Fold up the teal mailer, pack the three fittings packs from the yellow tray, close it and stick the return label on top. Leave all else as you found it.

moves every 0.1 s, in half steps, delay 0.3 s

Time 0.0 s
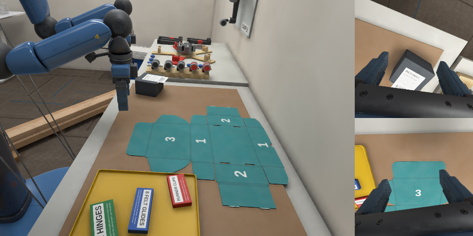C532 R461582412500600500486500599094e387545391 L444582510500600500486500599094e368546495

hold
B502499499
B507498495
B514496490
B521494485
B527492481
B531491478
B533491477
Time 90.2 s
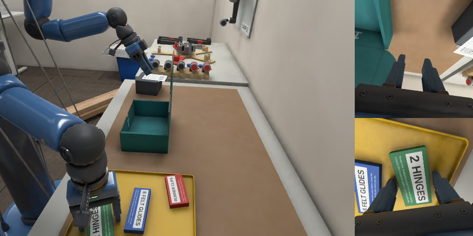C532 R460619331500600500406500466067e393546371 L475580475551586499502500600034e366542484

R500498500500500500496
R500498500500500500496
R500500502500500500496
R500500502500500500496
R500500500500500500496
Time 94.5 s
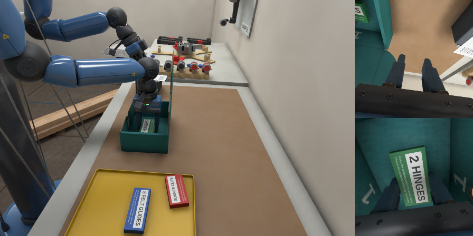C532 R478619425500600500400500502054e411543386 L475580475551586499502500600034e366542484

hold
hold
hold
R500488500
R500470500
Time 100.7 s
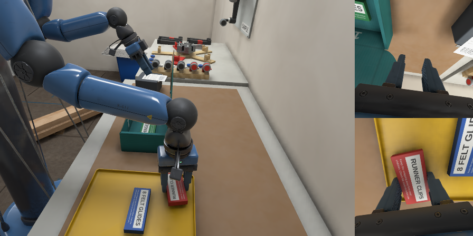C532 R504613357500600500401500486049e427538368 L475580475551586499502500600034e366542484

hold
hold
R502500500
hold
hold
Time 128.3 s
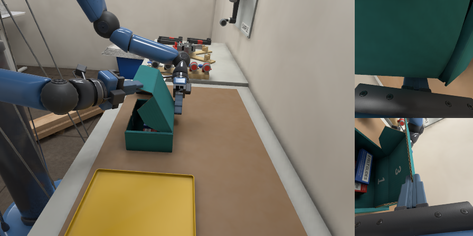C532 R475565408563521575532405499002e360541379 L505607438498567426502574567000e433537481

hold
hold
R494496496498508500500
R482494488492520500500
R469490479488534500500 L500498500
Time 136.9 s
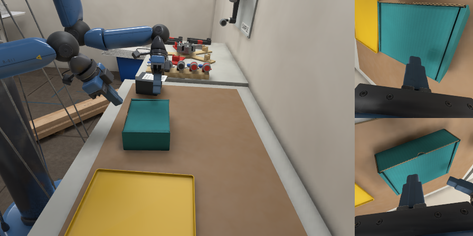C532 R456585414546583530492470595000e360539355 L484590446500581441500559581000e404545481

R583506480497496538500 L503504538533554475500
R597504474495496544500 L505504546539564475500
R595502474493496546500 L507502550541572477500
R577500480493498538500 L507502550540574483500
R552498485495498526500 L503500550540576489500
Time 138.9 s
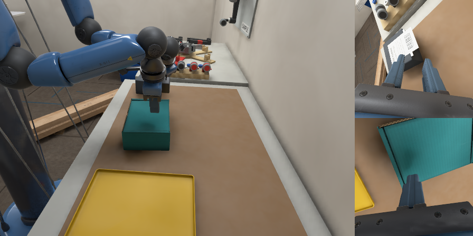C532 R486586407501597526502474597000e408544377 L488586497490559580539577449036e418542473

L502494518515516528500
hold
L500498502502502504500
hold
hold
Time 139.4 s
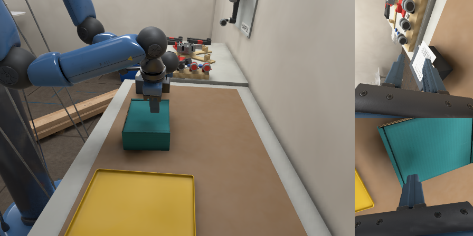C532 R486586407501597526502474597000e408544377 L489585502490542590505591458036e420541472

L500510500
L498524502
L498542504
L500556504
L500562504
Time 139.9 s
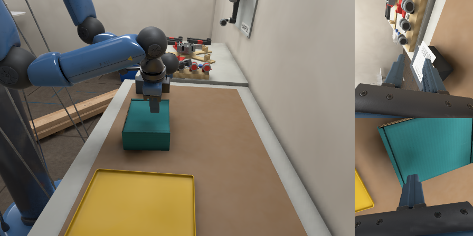C532 R486586407501597526502474597000e408544377 L489588503490542590504591459036e421541472

L500560504
L500542508
L498524516
L495512530
L493504544
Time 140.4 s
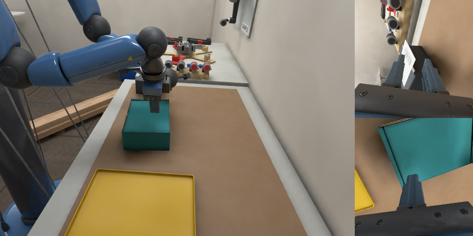C532 R486586407501597526502474597000e408544377 L489602504490541591504591459036e428538471

L495500540
L497498528
L498498514
hold
hold
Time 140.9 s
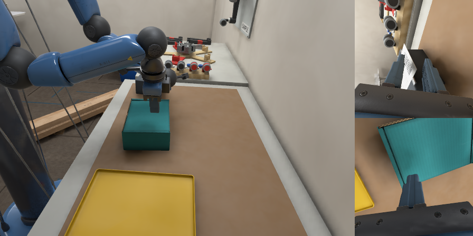C532 R486586407501597526502474597000e408544377 L488604514490542590504591458036e425540474

L500498500500500500464
L500500500
L500500500
hold
hold
hold
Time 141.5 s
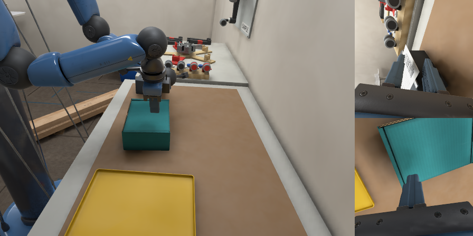C532 R486586407501597526502474597000e408544377 L488604514490542590504591458036e425540474

hold
hold
hold
L500496500
L500482500
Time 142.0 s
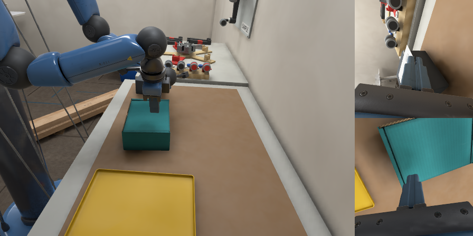C532 R486586407501597526502474597000e408544377 L488603514491541591504591459002e425540474

L498454500
L500434500
L498426500
L498428500
L500446502
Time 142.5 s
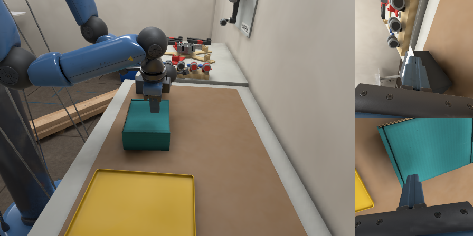C532 R486586407501597526502474597000e408544377 L488596513491542590504591458000e420542476

L500466502
L500484500
hold
hold
hold
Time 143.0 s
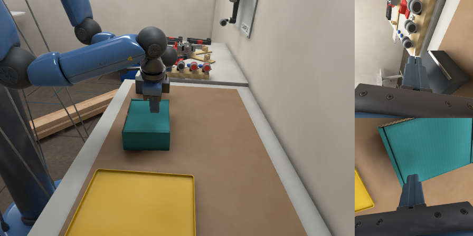C532 R486586407501597526502474597000e408544377 L488582514491542590504591458000e416543476

L498500494494498488500
L494502484487494474500
L491508472477484455500
L489510460468476441500
L487510452460470435500
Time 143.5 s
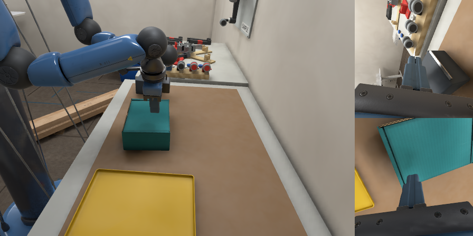C532 R486586407501597526502474597000e408544377 L487582512493547588514588454000e414544477

L485510450454464433500
L485510448452458437500
L487508448449454443500
L487508448447450449500
L485508446443446455500
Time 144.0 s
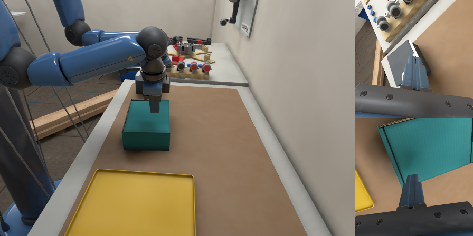C532 R486586407501597526502474597000e408544377 L484584500506575566566547442000e402546479

L485506444441444460500
L485504444441442466500
L485504444439440474500
L485504444434440480500
L485502444434440486500
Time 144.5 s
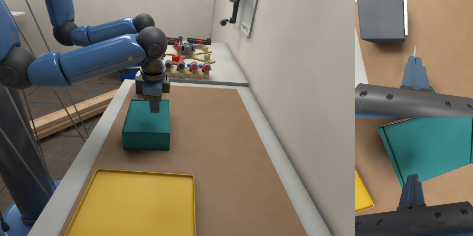C532 R486586407501597526502474597000e408544377 L480586483522595523597482483000e390546481

L485500444432440494500
L485498444430442500500
L483498444430444506500
L481498444430446514500
L483496444429450520500
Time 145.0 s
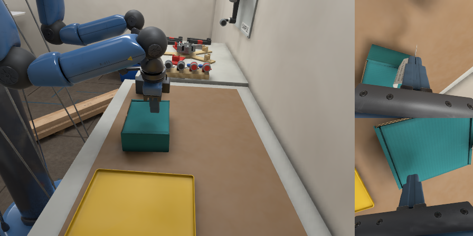C532 R486586407501597526502474597000e408544377 L476587468531592477584484551000e379545481

L483494446427454526500
L481494446427458532500
L481492446429462538500
L481490446429468542500
L481490448429472546500
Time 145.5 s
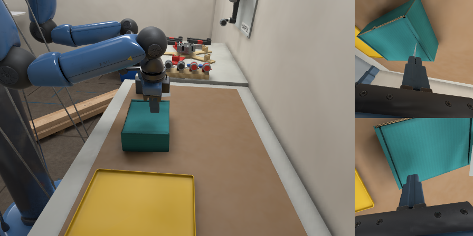C532 R486586407501597526502474597000e408544377 L471586453535569437548545575000e372544478

L481492452431478548500
L483496460441486542500
R500500504 L487502472455492533500
R501502522 L492518484475496519500
R501506542 L496532496490498508500
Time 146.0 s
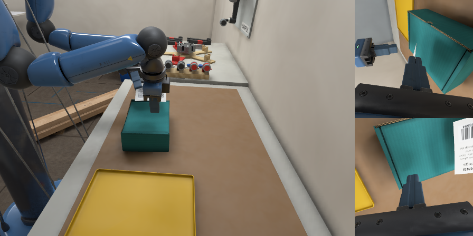C532 R486586407501597526502474597000e408544377 L467584440531537412505591540000e372544477

R502510566 L498540502
R502514586 L498542504
R502514596 L500540506
R502514594 L500536506
R500516576 L498526502
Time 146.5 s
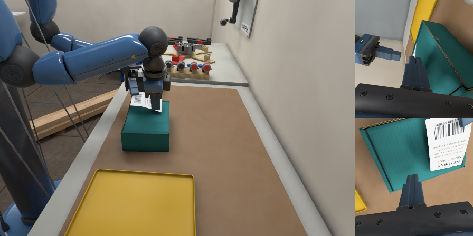C532 R486588418501597525502474597000e411543380 L465591437530525408492597524000e376545478

R501522554 L498514500
R501534530
R500544510
R500540500
R500528500 L500500500500502502514
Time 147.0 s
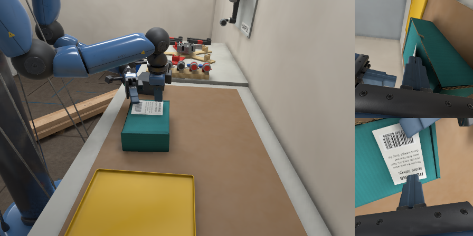C532 R487594439501597525502475597000e416541387 L465598438530525408492597524000e378545478

R500520500
R500518500 L500500500500500500500
L498500498
hold
L502498500
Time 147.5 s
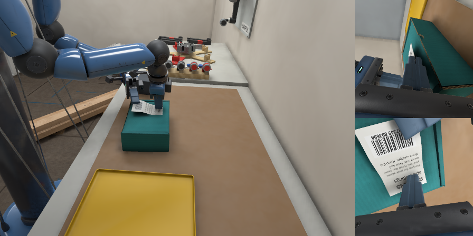C532 R487602439501597526502474597000e416541387 L465598438530526408492597524014e379545478

L504494500
L502494500
L502496502
L502498502
L500500500
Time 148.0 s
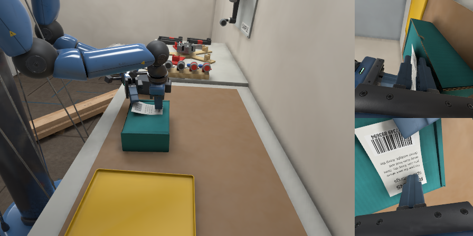C532 R487602439501597526502474597000e416541387 L465597438530526408492597524014e378545478

L486500500
L474500499
L466500499
L466496499500500500526
L478482507
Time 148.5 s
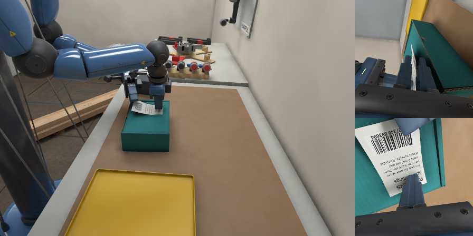C532 R487602439501597526502474597000e416541387 L462597438530526408492597524014e375545477

L493468520
L507470536
R498508500 L519480552
R492494498 L530482571
R480482497 L532482581
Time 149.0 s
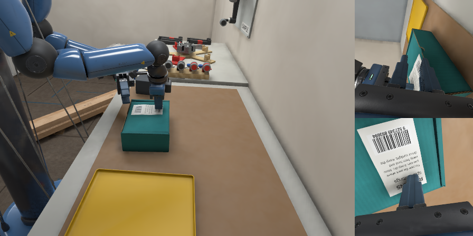C532 R487602439501597526502474597000e416541387 L456592442530526408492597525040e370543474

R460486499 L526484571
R448498499 L519488552
R462516497 L509492528
R486526498 L502496510
R500518500
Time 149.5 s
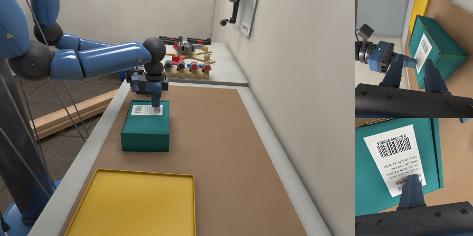C532 R481600439501597526502474597000e409544384 L463588460530526408492597524040e382545475

R502512500 L504502500
hold
hold
hold
hold
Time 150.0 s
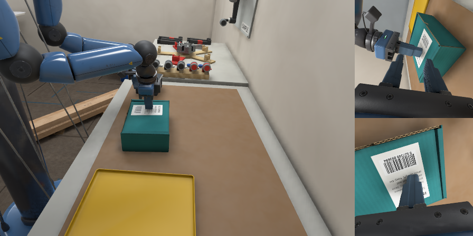C532 R477602439501597526502474597000e408544384 L464587462530526408492597524040e383546475

hold
L504500500
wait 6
R500508500
R490494498
R476480497
R458484499 L500500500
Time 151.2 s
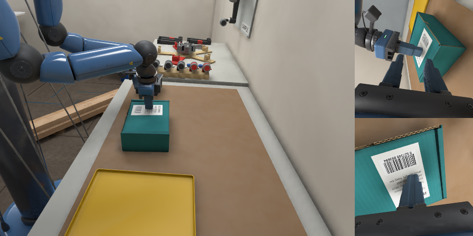C532 R477602439501597526502474597000e408544384 L464587462530526408492597524040e383546475

R446498499
R462516497
R486526498
R500520500
hold
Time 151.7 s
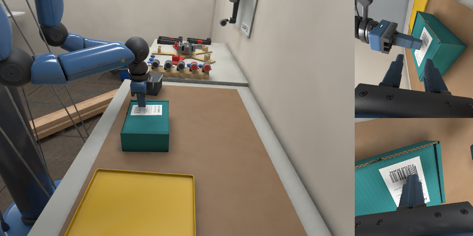C532 R468600438501597526502474597000e400545380 L464587462530526408492597524040e383546475

hold
R502502500500500500540
R502480500500500500540
R500460496500500500540
R501462478500500500540
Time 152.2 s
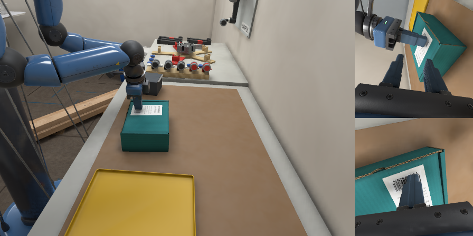C532 R467602438501597526502474597000e400545380 L464587462530526408492597524040e383546475

R499476456500500500538
R498482432
R496484414
R498484406
R498482404
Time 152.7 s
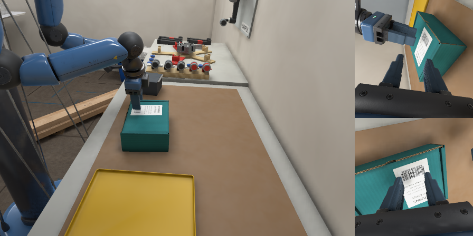C532 R467594426501597526502474597050e396546377 L464587462530526408492597524040e383546475

R498484406
R498484414
R498488436
R499494460
R500498482
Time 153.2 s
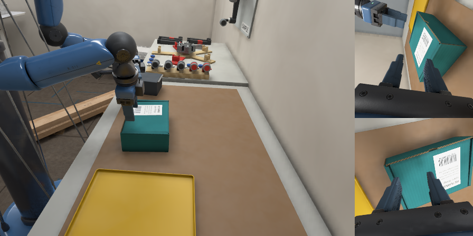C532 R467589402501596526502474596050e389546373 L464587462530526408492597524040e383546475

R500498494
hold
hold
hold
hold
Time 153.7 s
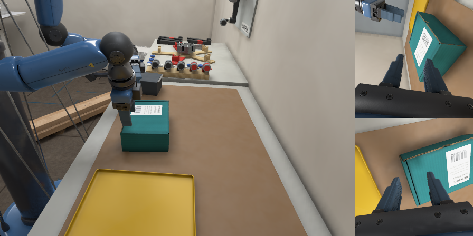C532 R467588398501597526502474597050e388546373 L464587462530526408492597524040e383546475

hold
L498500500
hold
R500500500
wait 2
R500500500
hold
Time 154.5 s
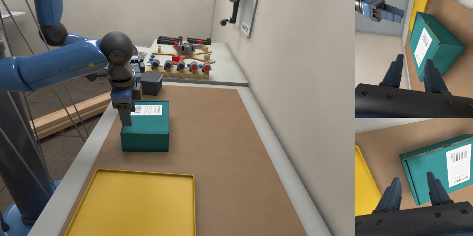C532 R467588398501597526502474597050e388546373 L464587462530526408492597524040e383546475

hold
hold
hold
hold
hold
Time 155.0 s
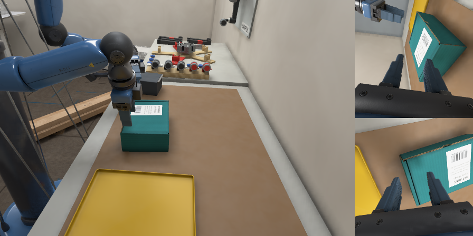C532 R467589398501597526502474597050e388546373 L464587462530526408492597524040e383546475

done
